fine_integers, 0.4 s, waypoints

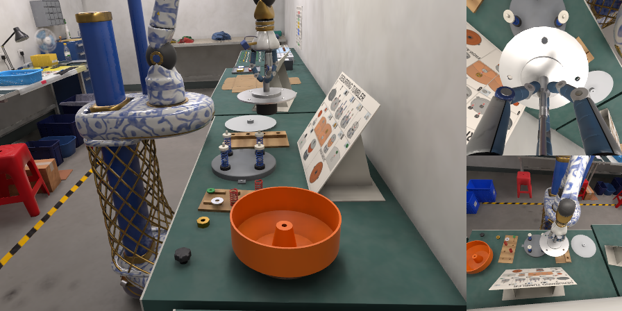R 435 -109 271, 0 0 -100, -27 96 0, 15, tips 0 -16 147, 12 7 147, -14 8 146. Base. Camera 427 -1273 506, -9 91 -40, 100 7 -6
43473,-10930,27060,4267,-31103,-74,1492,0,-1608,14667,1224,723,14684,-1390,810,14645,0,0,0

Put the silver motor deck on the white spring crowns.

37601,-19450,26826,4257,-31055,-17,1929,0,1034,13109,-1876,-1252,12088,1625,-1054,12148,-2,9,0
